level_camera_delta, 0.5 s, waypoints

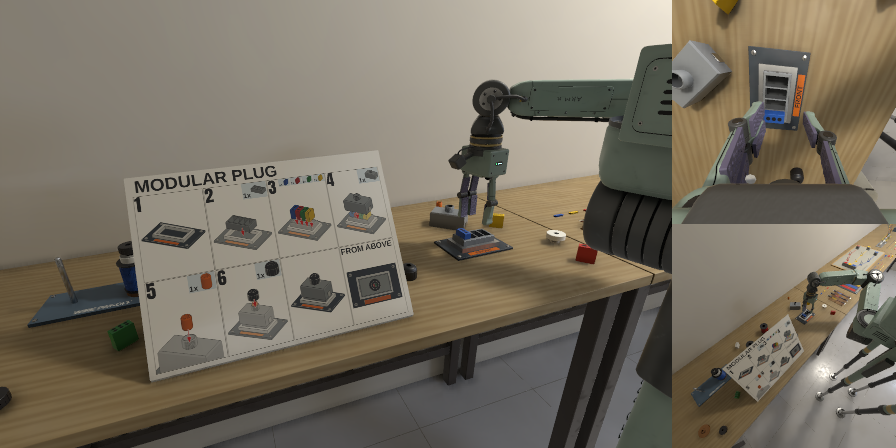R 307 296 743, 0 100 0, 39 0 -92, 50. Base. Camera 390, -2 38 92, 100 5 0

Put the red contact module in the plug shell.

R669490443500451500500 B500500500
